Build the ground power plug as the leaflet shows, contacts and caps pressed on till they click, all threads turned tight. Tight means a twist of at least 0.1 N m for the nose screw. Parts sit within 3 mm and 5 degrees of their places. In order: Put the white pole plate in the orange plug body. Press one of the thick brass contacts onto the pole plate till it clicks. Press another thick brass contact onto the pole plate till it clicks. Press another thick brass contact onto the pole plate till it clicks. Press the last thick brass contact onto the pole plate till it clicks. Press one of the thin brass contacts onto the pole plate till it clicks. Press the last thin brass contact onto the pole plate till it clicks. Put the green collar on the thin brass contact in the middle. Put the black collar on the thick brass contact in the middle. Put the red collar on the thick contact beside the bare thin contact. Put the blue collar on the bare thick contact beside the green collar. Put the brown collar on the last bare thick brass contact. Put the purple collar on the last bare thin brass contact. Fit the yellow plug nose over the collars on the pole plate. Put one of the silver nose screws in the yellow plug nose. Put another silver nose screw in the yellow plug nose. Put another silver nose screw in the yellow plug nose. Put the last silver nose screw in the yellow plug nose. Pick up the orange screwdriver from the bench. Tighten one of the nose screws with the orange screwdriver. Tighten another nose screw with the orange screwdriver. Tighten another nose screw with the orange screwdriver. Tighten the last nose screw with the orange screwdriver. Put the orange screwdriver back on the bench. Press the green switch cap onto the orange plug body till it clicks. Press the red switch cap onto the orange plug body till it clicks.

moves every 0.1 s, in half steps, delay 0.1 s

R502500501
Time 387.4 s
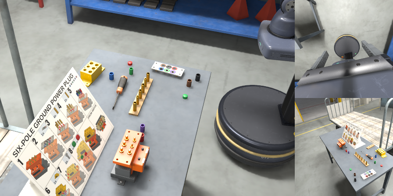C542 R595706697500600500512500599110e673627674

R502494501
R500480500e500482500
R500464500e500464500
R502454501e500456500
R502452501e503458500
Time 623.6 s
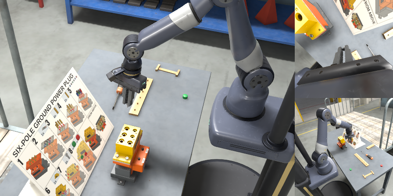C542 R493733486493599489414500552010e563621499

R511486416499470502500
R508492433500476500500
R504500451498482499500
R502512474
R502518491500496500500
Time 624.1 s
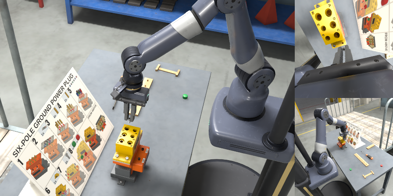C542 R496731465497599487404501528010e563622491

R503512500
hold
hold
hold
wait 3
R500506500
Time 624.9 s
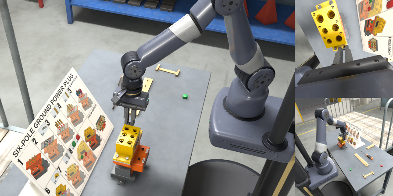C542 R496734463497599487404501526010e562623490

R499512502
R499514502
R502512501
hold
hold
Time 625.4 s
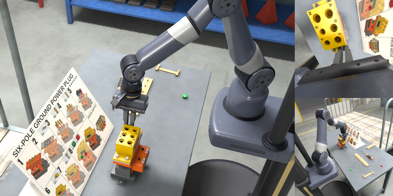C542 R495737463497599487404501526010e560624489

R502500501
hold
R502498501499500502497
R502498501499500502497
R502498501500502500497
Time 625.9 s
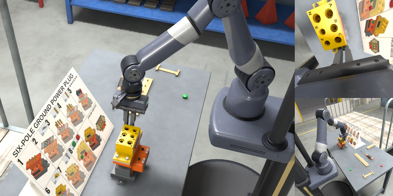C542 R495737463497599487404500526010e560624489

R502498501500500500497
R502500501500500500497
R502504501500500500497
R502506501
R502504501
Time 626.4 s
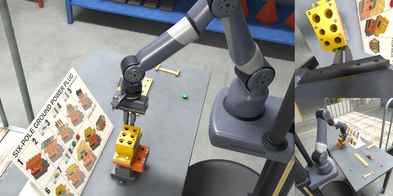C542 R495738463497599487404500527010e559624489

R502502501
R502502501500500500497
R502500501500500500497
R502498501500500500497
R502498501500500500497
R502498501500500500497
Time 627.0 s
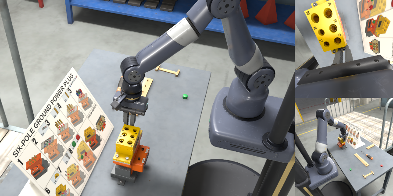C542 R495738463497599487404500527010e559625489

R502498504
R502502504
R502506501
R502506501
hold
hold
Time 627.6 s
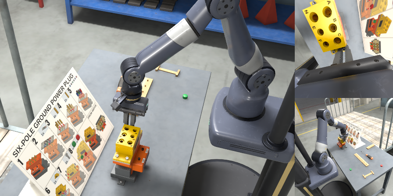C542 R495739463497599487404501527010e558625489

R502500501499500502510
R502500501499500502508
hold
hold
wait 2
R500484503
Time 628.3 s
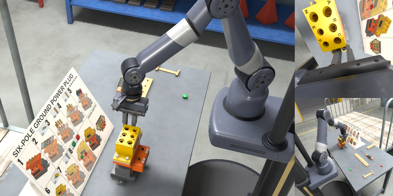C542 R495740463496599486404500527018e558625489

R500472503500502500500
R502464511500510500500
R499466524501520498540
R496478549501540498500
R490496570503562500500
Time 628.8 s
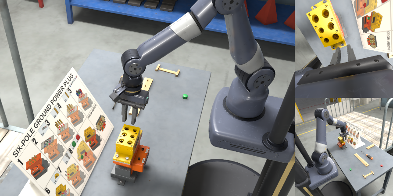C542 R495732467496599487407501537027e562622491

R490510587504576498500
R489516594502582497500
R490520597502584497500
R489524599502586497500
R488524596502586497500
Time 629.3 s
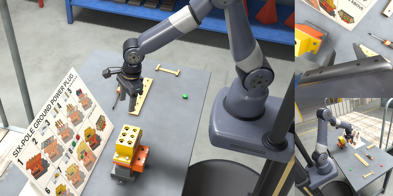C542 R492736491491600495457501590058e562622498

R490524597501586496500
R491524596501586496500
R492524594501584496500
R492524594501586496500
R489524594500584497500
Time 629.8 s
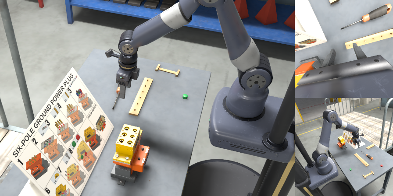C542 R490742514494600501528501596058e555626508

R491524596500584497500
R492524594497584498500
R490524593497586498500
R492524591498586499500
R492522587498582499500
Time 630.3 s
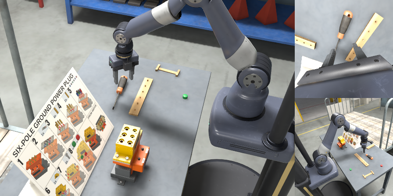C542 R487750543500600501592500538058e548634521

R492520581497574500500
R492520567497560500500
R496520549499544502500
R498522526500526500500
R501522508500510500500
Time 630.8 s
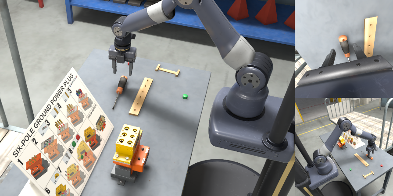C542 R485756560500600499599500484058e543642532

R502512501
hold
hold
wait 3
R502500497
hold
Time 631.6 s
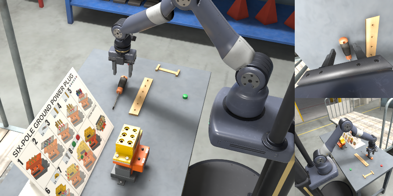C542 R485759561500600499598500480058e542644534

R501498498
hold
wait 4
R504512501
R504526501
R504540501
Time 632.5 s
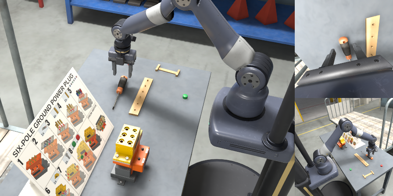C542 R485760561500600499598500480058e542644534

R504548501
R504540501
R502524501
R502510501
hold
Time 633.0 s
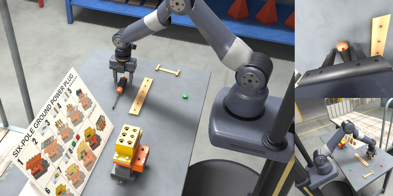C542 R485770561500600499598499480058e538650536

hold
R501498498500500500462
hold
hold
hold
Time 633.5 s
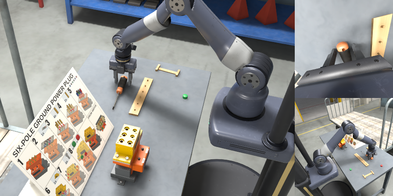C542 R485771561500600499598499480048e538650536

hold
hold
hold
hold
R503486500
R503470500503500500500
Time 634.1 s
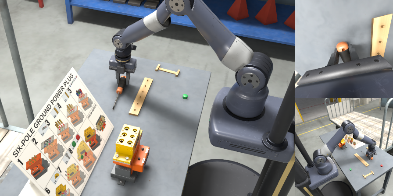C542 R485771561501600499598499480033e538650536

R504446501514496498500
R506428502531492496500
R510412503553488492500
R514400505573484490500
R512390504585482494500
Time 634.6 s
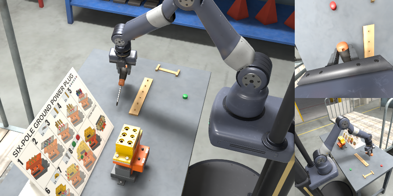C542 R487753562504596529599500487033e542640526

R509390504590480497500
R508404503593478500500
R506424499593480502500
R503444492588480506500
R502460491577482508500
